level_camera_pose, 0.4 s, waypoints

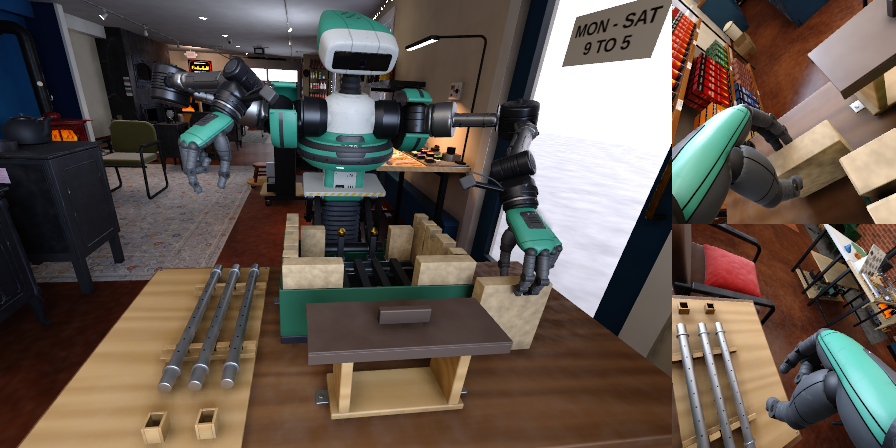R -241 171 589, 0 100 -1, -63 -1 -77, 20, tips 15 23 124, 15 71 126, 7 43 74, -10 40 66, -22 39 59. L 352 310 501, 0 100 0, -11 0 99, 39, tips 15 -20 124, 24 -73 126, 6 -73 125, -10 -40 66, -22 -39 59. Base. Camera 455, 2 38 92, 100 -4 0
R440543397500600499437499423020t500500500i500500500m500500500r500500500l500500500 L588578375500600500489500599039t500500500i500500500m500500500r500500500l500500500 B500500500

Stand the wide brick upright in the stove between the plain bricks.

Ri500500499r500500499 L588581375500600500489500599037t500499500m500501500r500499500
